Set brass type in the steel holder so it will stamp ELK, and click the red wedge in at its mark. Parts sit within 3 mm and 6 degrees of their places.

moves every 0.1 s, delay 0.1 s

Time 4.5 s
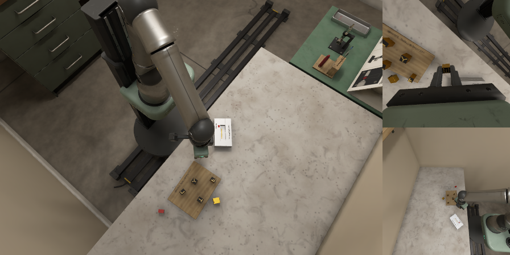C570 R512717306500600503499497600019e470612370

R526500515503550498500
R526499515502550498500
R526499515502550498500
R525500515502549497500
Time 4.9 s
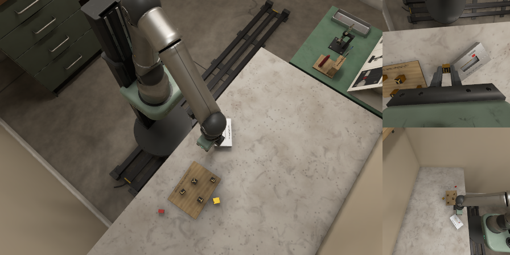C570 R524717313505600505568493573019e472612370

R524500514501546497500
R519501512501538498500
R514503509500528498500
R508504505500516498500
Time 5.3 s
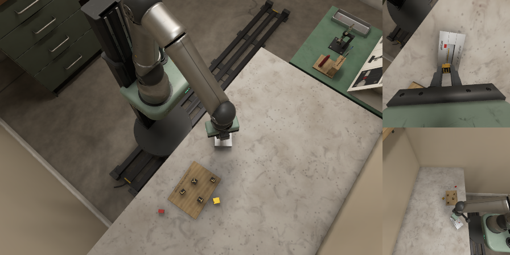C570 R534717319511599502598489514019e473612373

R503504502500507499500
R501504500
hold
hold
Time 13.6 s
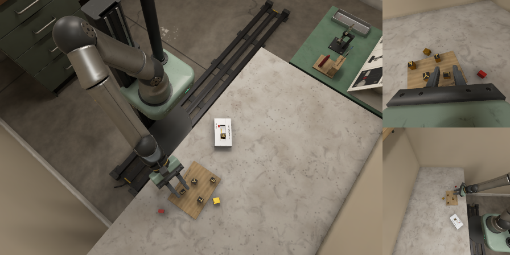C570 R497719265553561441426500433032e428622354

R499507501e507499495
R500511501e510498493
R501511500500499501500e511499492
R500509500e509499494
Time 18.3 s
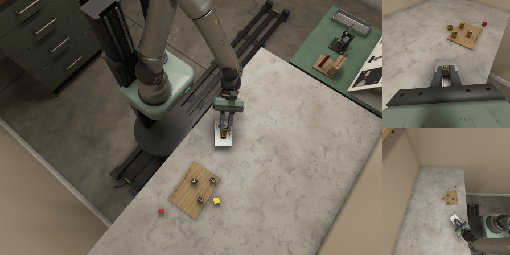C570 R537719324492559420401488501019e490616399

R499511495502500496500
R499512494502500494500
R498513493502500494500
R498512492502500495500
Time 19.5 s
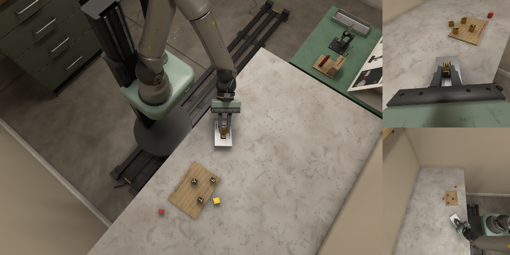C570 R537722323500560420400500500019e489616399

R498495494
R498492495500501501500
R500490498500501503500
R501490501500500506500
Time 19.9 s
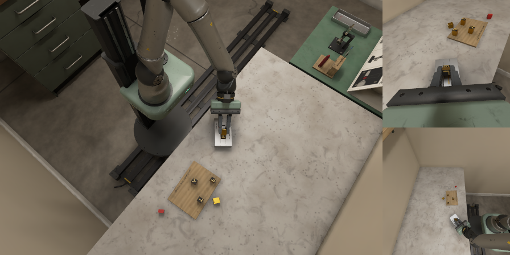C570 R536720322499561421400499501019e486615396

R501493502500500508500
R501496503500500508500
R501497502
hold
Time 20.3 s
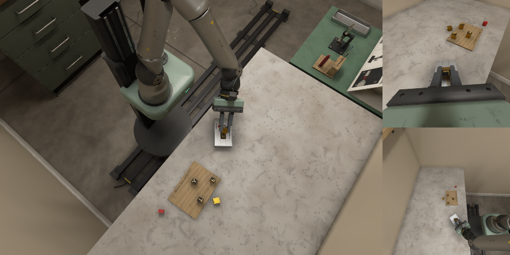C570 R537717323492561421401489501019e486615396

hold
hold
R500500501502501500500
R500501504506502499500
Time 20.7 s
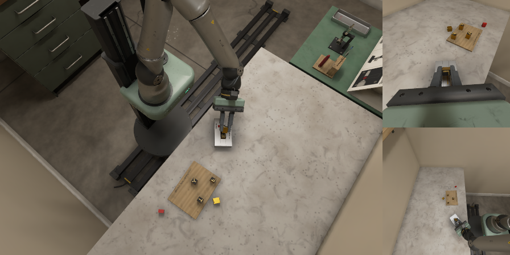C570 R537716323492561421401488501019e486615396

R500502509515503497500
R499503515525505495500
R498506519534507494500
R499507522537507492500
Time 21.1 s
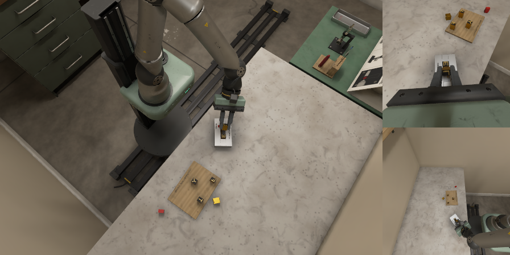C570 R536717327491577437400492504019e478612388

R500508519533505492500
R500509515525503494500
R501510509515502496500
R500509503506501498500
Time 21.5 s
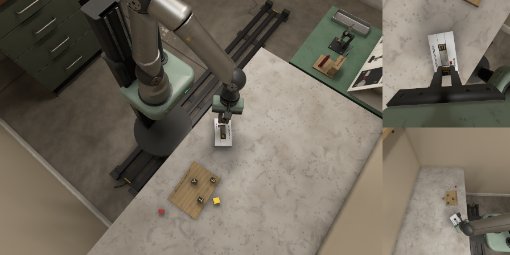C570 R536721335497598480400499509019e473611382

R500507500502501499500
R500504500
R500503500
hold
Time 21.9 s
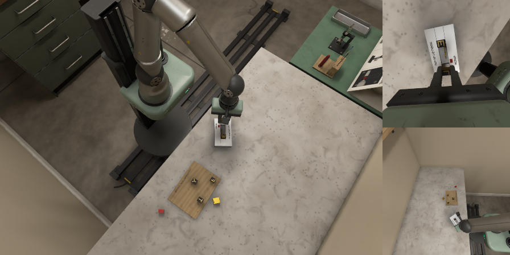C570 R536724336499599486401500511019e476612383

R500501500
hold
hold
R500501500500500500515
R500501500500500500513
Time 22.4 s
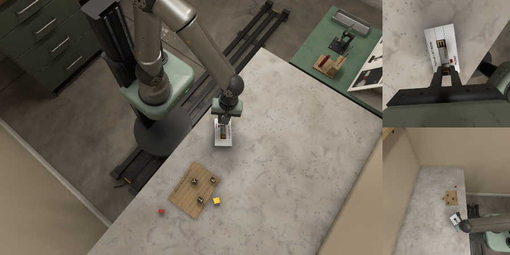C570 R536724336499599486401500511019e476612384

hold
hold
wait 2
R500500500498500501500
R500499500495500501500
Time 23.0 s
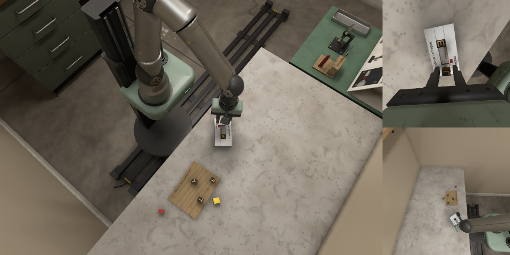C570 R536724336499599486401500511032e476612384

R499498500487500502500
R499496499478500503500
R500495500470500503500
R500493499466501503500e515503525
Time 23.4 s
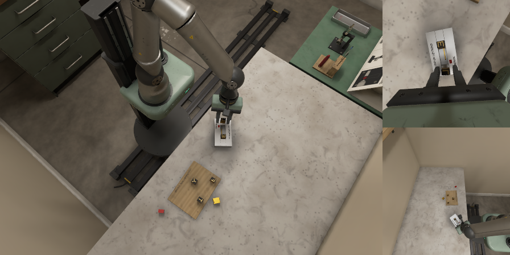C570 R536724336496594467401499511032e474612385

R501493500468501503500e524507536
R501494500473500503500
R501496500483500502500
R500498500492501501468
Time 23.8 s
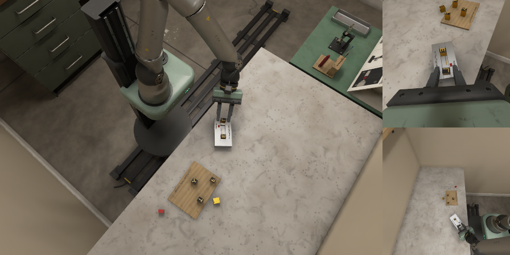C570 R536721336492569428401500511032e483614399

R500500499497500500500
R500500500499500500500
hold
hold
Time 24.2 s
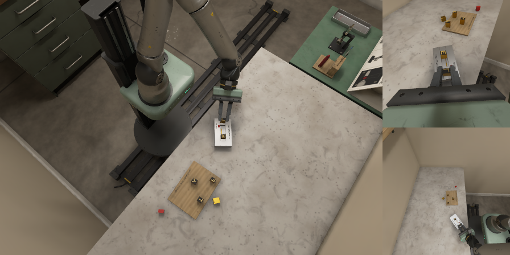C570 R536720335491563423401500512019e485616403

hold
R500498500
R500495499
R500490494500498502500
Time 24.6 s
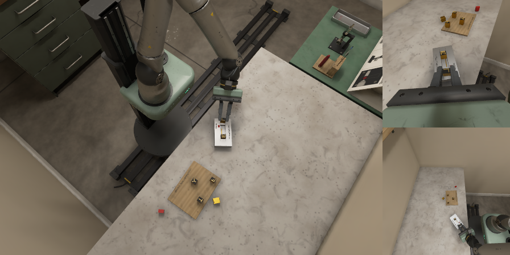C570 R536720335491563423401500512019e485616403

R500486489500497503500
R500487482500496505500
R500491477500495506500
R501497478500495506500
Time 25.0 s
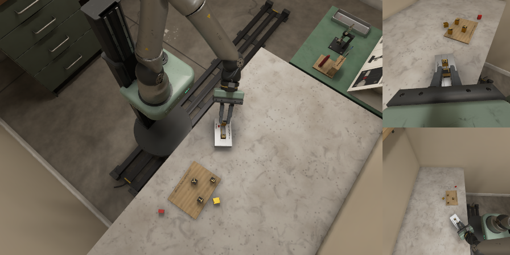C570 R536714329491563423400494507019e481614398

R501502483500496505500
R501504491500497503500e507502501
R500504496e504501499
R499503499
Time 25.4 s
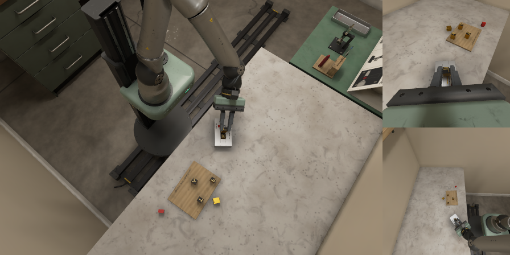C570 R537715323491562422401488501019e484615398

R500502500
R500501500
hold
hold
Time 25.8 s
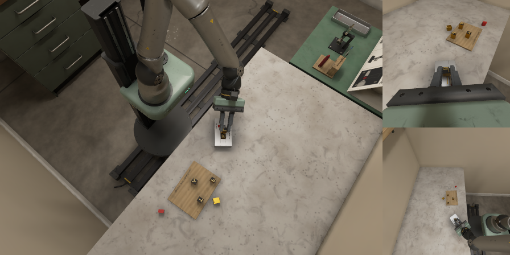C570 R537716323492562422401488501019e485615398

R500504501
R501509501500501500500
R501510501
R500508500
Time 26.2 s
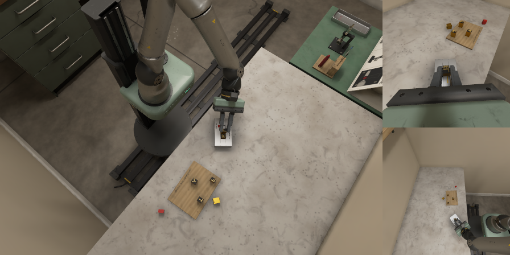C570 R537719323491562422401488502019e488616400

R500505500
R501504500
R501503500
R501502500
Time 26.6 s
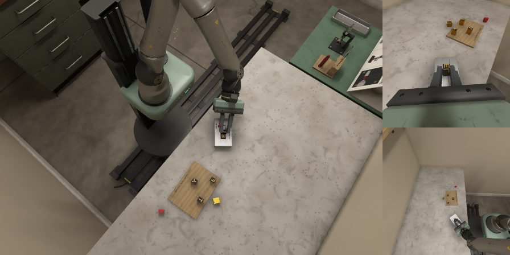C570 R537721323491562422401488502019e491618403

R501502500500500498500
R501503499500500496500
R500504498500500494500
R500504497500499493500
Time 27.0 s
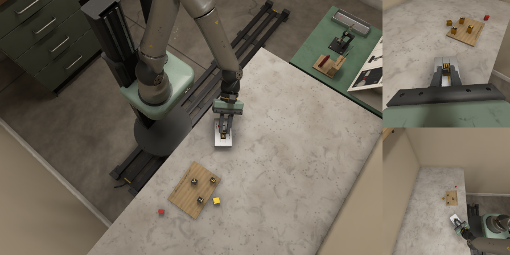C570 R537722323493563422400491503019e492618403

R500503498500499494500
R500503498500500495500
hold
R500502499
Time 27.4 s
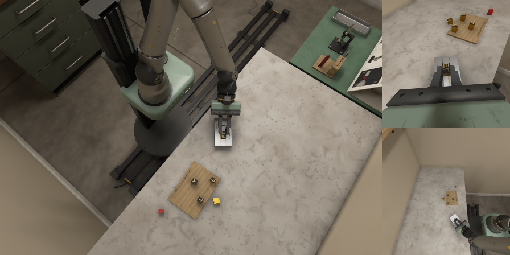C570 R536723322498563423400500502019e491618404

hold
hold
R500502499500500500514
R500502499500500500513
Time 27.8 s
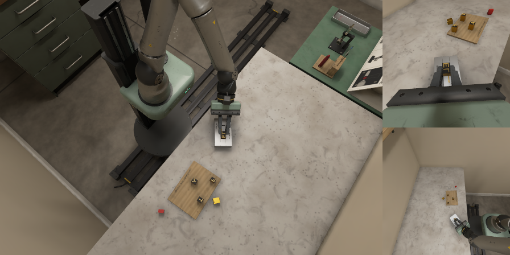C570 R536723322498563422400500502019e491618404

hold
hold
hold
hold
R500496500
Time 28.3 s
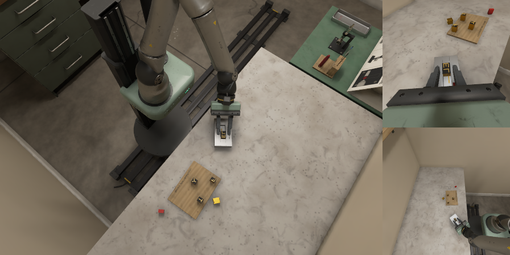C570 R536724322498563422400500502032e491618405

R500490500
R500477500e471487474
R501465500e455483456
R500460499502500500500e447486439
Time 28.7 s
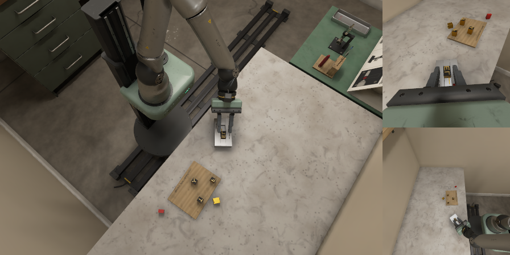C570 R537716322499563422400500502032e484615399

R499463499504500500500e449493430
R497474498507501500500e460501440
R496486496510503500500
R490494491514509499500
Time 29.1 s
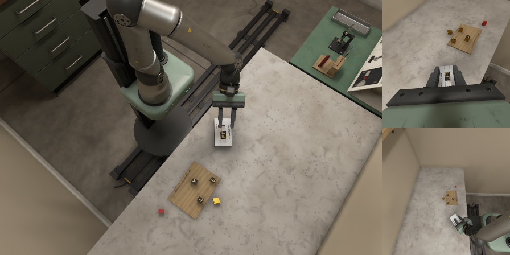C570 R536703322498570428400500502032e463612371

R482498484516517498500
R472500475516528496500
R467500469516538494500
R466500465515545492500
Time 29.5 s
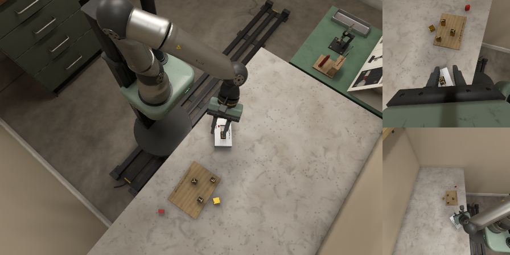C570 R526702313482585451406501535032e457613362

R467500464514549490500e498507474
R471500464511551487500e488511466
R475501465508551485500e485511470
R481500467505551484500
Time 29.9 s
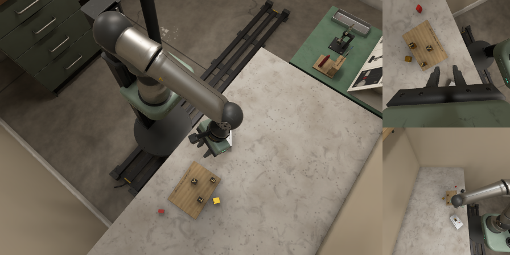C570 R513702297475596487457501590032e456616352

R485500467502551484500
R491500469499551483500
R497500470495550483500e494499504
R502500471492550485500e500496510
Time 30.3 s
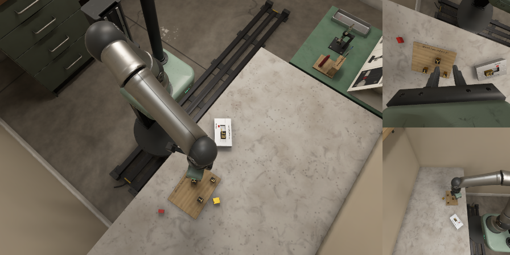C570 R507702283497600501534500594032e451619347

R505500472489551487500e508494515
R511499474486550489500e516493516
R515500476485548492500
R519500479485545495500
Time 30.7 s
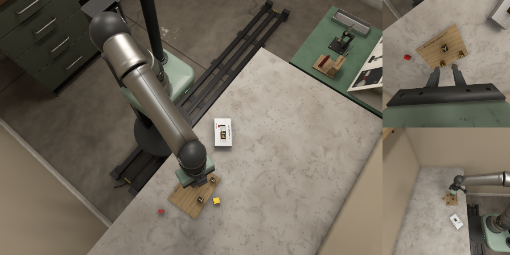C570 R511702271509597479590501543032e454617352

R520500482486541498500
R521500483486539500500
R523500485486539502500
R523499487487539504500e533516470
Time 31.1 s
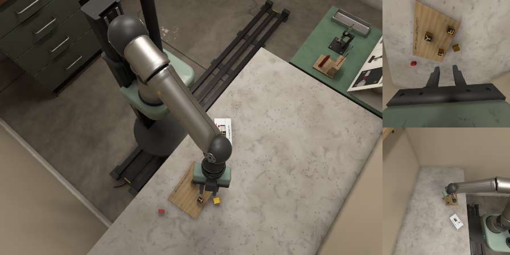C570 R519702262491591459598500480032e465617350

R520500489489543506500e539524463
R516501491490548507500e548532460
R512506496493547507500e547536463
R506514499497543505500e540538467
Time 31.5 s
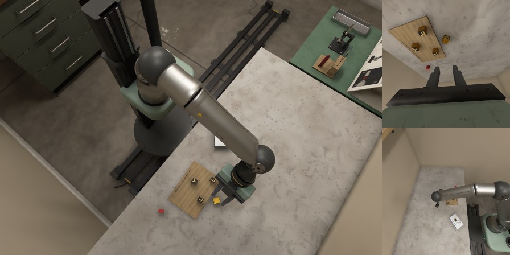C570 R527702258456582464563500422032e482627335

R501526500499534503500e528534472
R500536501499524501500e518528478
R499537501499513500500e511520485
R501534500500505500500e507514489
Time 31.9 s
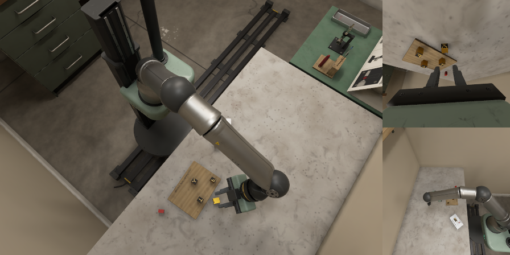C570 R528715258441580487521500402032e495642323

R501525500e504509493
R500515500
hold
R500501500
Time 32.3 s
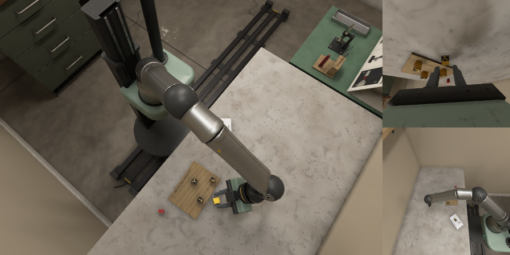C570 R528724258441580488519500402032e497646319

hold
hold
R501504500
R502507501
R502510501
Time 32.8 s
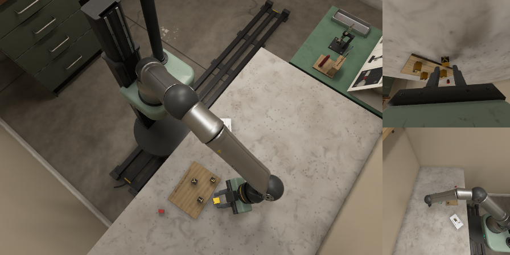C570 R528725258441580488519500402032e497646319

R501512501500501500500
R500510500
R500506500
R500503500
